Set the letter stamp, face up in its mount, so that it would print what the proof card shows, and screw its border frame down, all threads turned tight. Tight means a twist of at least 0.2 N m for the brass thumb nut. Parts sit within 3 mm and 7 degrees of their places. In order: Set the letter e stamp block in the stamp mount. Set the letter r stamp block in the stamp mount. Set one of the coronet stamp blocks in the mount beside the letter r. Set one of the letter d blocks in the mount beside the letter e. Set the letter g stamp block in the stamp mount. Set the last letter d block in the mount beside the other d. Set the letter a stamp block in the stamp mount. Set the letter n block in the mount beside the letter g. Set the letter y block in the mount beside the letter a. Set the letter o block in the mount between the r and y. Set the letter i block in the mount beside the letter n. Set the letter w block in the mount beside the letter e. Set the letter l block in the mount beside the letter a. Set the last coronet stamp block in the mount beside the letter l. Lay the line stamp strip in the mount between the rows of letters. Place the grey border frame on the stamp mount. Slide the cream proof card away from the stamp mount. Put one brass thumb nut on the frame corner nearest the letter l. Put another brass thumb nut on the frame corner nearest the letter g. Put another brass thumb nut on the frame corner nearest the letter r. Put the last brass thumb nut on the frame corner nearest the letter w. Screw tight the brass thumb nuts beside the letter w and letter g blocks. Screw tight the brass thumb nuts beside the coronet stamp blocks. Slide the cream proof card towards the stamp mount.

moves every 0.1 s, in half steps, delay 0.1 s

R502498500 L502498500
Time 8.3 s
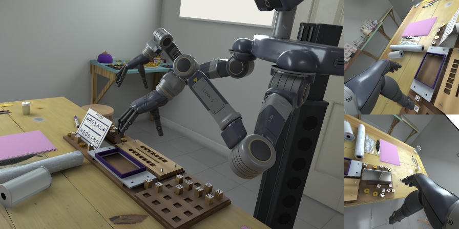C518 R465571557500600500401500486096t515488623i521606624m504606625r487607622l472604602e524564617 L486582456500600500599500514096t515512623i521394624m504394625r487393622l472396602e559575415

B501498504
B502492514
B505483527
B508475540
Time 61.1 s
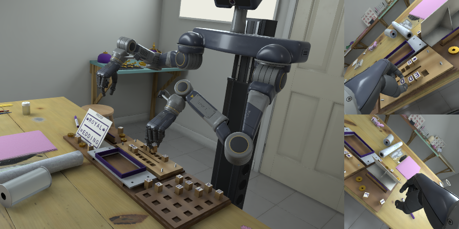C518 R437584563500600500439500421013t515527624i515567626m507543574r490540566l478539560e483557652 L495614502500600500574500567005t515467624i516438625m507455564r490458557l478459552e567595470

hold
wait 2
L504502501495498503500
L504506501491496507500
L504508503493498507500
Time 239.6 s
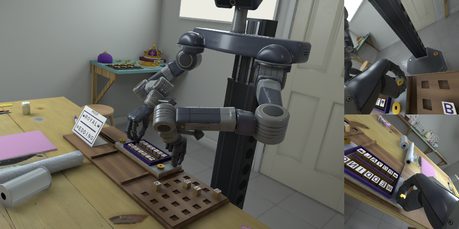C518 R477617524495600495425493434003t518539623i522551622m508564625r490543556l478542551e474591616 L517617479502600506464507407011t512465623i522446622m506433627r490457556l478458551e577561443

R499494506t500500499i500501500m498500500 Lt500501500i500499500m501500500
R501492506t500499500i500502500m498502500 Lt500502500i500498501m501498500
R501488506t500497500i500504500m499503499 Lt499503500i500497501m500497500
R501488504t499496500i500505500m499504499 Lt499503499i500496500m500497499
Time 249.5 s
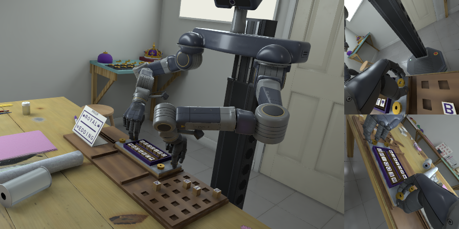C518 R475617527499600494475494403017t512532624i524563625m506565625r490542556l478541551e470572633 L517617479502600506464506407028t515474624i523432625m507432625r490460565l479461559e577561443

R500498500500524502500t506520493m499488495r500501500
R500498500500524502500 Lm499504499
R502498500500526500500e509526485
R502498502500524500500
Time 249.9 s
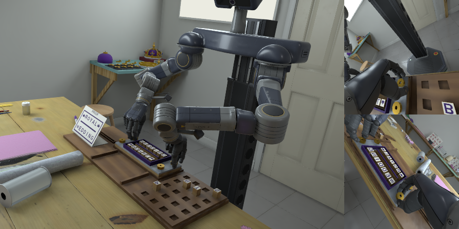C518 R475617527498600494458494410017t511532623i524562625m506565625r490543556l478542551e473579631 L517617479502600506464506407028t515474624i523432625m506431626r490460565l479461559e577561443

R502498502500514500500t509520493
hold
R500498502
Lm500505498
R500498502500504502500t511520493
R500498502500512502500
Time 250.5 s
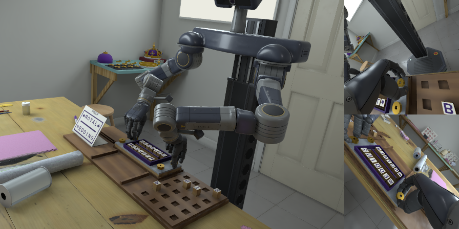C518 R475617527497600494452494412017t511532623i524562625m506565625r490543556l478542551e474581630 L517617479502600506464506407028t515474624i523432625m506431625r490460565l479461559e577561443

R500498502500520500500
R502498500500524500500
R502500500500524500500
R502500502500524500500t512521493i497490497
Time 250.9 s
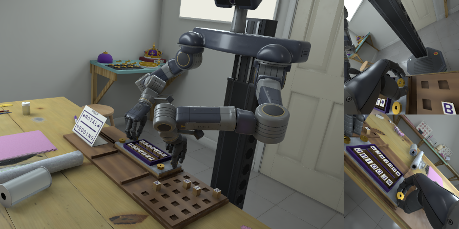C518 R475617527496600494441493420017t515532624i524562625m506565625r490543556l478542551e476587626 L517617479502600506464506407028t515474624i523432625m506431625r490460565l479461559e577561443

R500498502502524500500t505519493
R500500502502524500500
R497500506502524500500t497515495m500485494
hold
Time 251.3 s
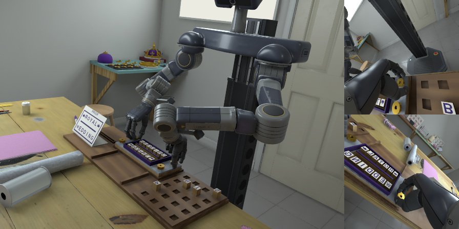C518 R476617527496600495428494431013t522536623i524561624m506566625r490543556l478542551e477592620 L517617479502600506464506407028t515474624i523432625m506431625r490460565l479461559e577561443

R497500508502506502500 Lm499506498
Rt497515494i498493497
hold
R497500508t497512496i499495498m500489495 Lm500506498
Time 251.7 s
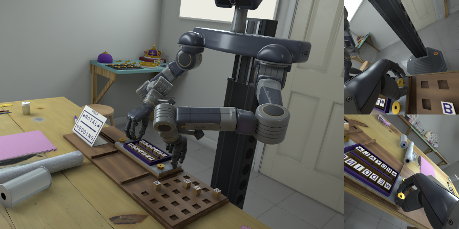C518 R476617527495600496425494434014t520535623i524562625m506567626r490543556l478542551e477592619 L517617479502600506464506407028t515474624i523432625m506431625r490460565l479461559e577561443

Rt499504499i500498500m500496499
Rt500499500i500501500m500501500
Rt500498500i500502500m500502500 Lm501506498
R497500506500500500500t500497500i499502500m500503500
Rt499497500i499501500m500503500
R502500502m500501500
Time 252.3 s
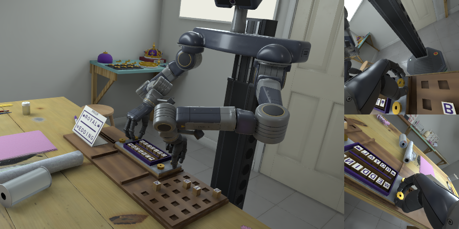C518 R475617527495600496425493435021t521531624i524566625m506569626r490543556l478542551e477592619 L517617479502600506464506407028t515474624i523432625m507431625r490460565l479461559e577561443

Ri500500499m500499500
Lm499506499
hold
R502500500
Ri499498500 Lm500506498
hold
R502498500 L500498498
R502490500e491496494 L500490498
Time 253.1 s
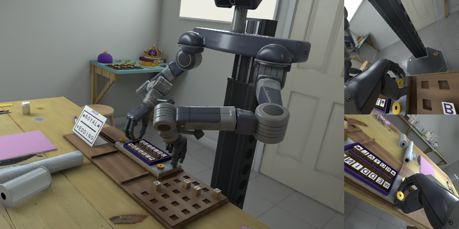C518 R475617527495600496425494434022t521530623i523566625m506569626r490543556l478542551e477592619 L517617479502600506464506407028t515474624i523432625m506432626r490460565l479461559e577561443

R502480500500498500500 L500480498500496500500
R498474498500482500500 L498474498500482500500e517488493
R495476495500460500500t498498500i500501500r500498502l500499501 L496474497500464500500m500503499e530490491
R491486492500434500500t496497501i501502501r500499504l501498505 L492484497500438500500m500497501l500500501e556504491
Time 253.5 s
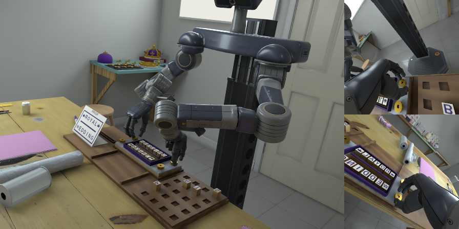C518 R475613527496600496432494427022t521530623i523565625m506569626r490543556l478542551e474588622 L517613478502600506474506404025t515474624i523432625m506437624r490460565l479461559e581559442

R488496490502414500500t496496501r500497505l500499504 L489494494500416500500m500495501e578518495
R486498489500412500500t497497501i500502501r500499506l501499506e467414541 L489500492500410500500e585516498
R484496489498416498500t498498500i500501500e469426517 L489500492500414502500e581510502
R484498489498418498500r500501503l501499504e466444494 L489500492500418502500e572506504
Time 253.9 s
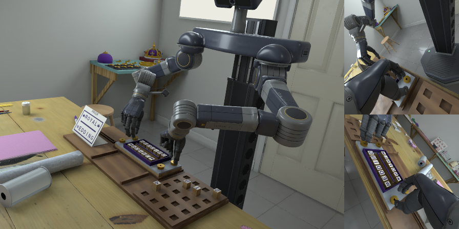C518 R472612525499600496486495401027t516526624i524568626m506569626r490540562l478540556e467570630 L514612477499600505533506406027t515474624i523432625m506432625r490460565l479461559e598561442

R484498487498420500500r500500502l500500502e468468472 L489498494500418502500r500500501e564498505
R486498487498420500500m500499499r500500502 L489498494500418500500e552490505
R488498488498420498500 L491498494500420500500e542490505
R488498488498420498500 L490500496500420500500e530524513
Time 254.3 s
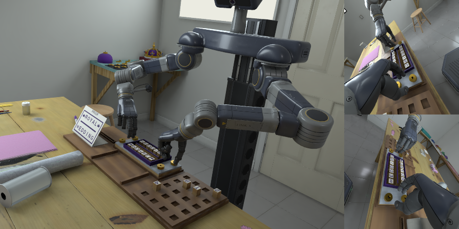C518 R469612522502600495545495411028t515525624i524568625m506568625r490540565l478539559e460566621 L511612475496600503582505443027t515474624i523432625m506432625r490460566l479461560e610560443

R488498488498420500500 L489500496500420502500e515572529
R488500488500420500500 L487498494500420502500e499586532
R488500488500416500500 L489498492500414500500e475574528
R486498487500410502500 L487498492500408500500
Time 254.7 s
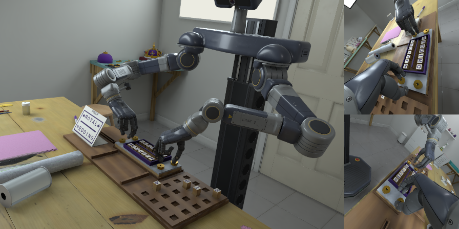C518 R466612519506600497588494452027t515525624i524568625m506568625r490540566l478539559e453563601 L508612473494600500600506499027t515474624i523432625m506432625r490460566l479461560e610575449

R488498488500418502500 L485500491498404500500
R491500490500438500500 L485500491498404500500e397546521
R495500495502464500500 L489500496498416498500e399520511
R498500500502486502500 L492500499498438498500e418502506
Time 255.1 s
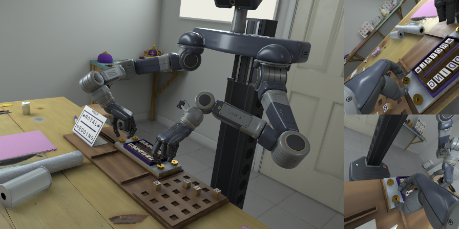C518 R463612516507600500600493504027t515525624i524568625m506568625r490540566l478539559e452559584 L505612471494600497577506564027t515474624i523432625m506432625r490460566l479461560e592584453

R502498502500496502500 L496500499498462498500e448500505
hold
hold
hold
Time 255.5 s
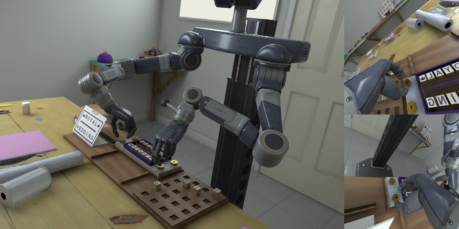C518 R463612517506600500600494508027t515525624i524568625m506568625r490540566l478539559e452559583 L504612471496600495560506580027t515474624i523432625m506432625r490460566l479461560e585584453

hold
R500504502 L500504502
R497508504 L500506502
R500510502 L502510502
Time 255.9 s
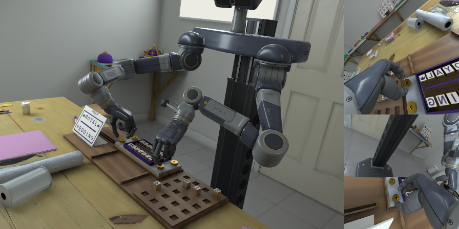C518 R463612517506600500600494508027t515525624i524568625m506568625r490540566l478539559e452559584 L504612471497600495560506580027t515474624i523432625m506432625r490460566l479461560e585585454

R500512502 L502512502
R502514500 L502514500
R502514500t500504500i500496500m500497500 L502514500t500497500i500505500m500503500
R502510500i500495500m500496500 L502512500500498500500t500496500m500504500
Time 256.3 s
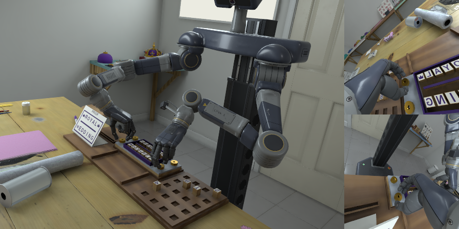C518 R463615517506600500600494507027t515525624i524568625m506568625r490540566l478539559e452561583 L504615471497600495560506580027t515474624i523432626m506432625r490460566l479461560e586586454

R502506502500506500500t500504500i500495500m500496500 L502508500500504500500i500505500
R502504502500530500500t499504500m500496500e499506528 L502504502500530500500t500497500i500501499m500504500
R502502502500558500500t500503499m500499499 L502500500500558500500i500503499m500501500r500500499e563474476
R501500504500584500500t501507498i499496499m500497499r500500498l501500498 L502498500500584500500t501493498i499505498m500502499r500500497l500500498
